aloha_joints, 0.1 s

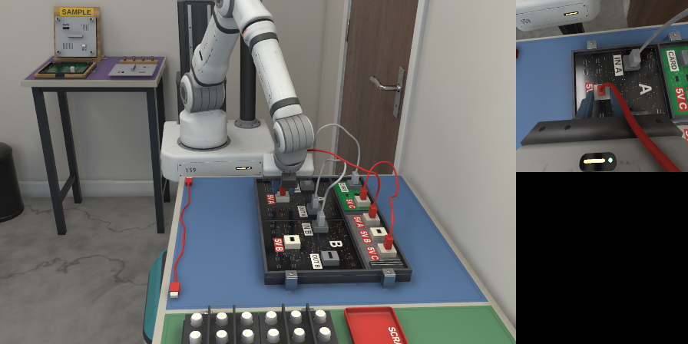R joints -18 36 100 12 75 -164, 463 181 880, -53 3 -84, 6 100 0, 30. Torso joints 431. Base. Camera 1543 -25 1460, -89 12 -44, 12 99 2
[-0.320, 0.620, 1.741, 0.209, 1.317, -2.865, 0.27, 0.431, 0.000, 0.000, 0.000]

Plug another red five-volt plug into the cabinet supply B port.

[-0.293, 0.636, 1.670, 0.192, 1.377, -2.873, 0.27, 0.431, 0.000, 0.000, 0.000]
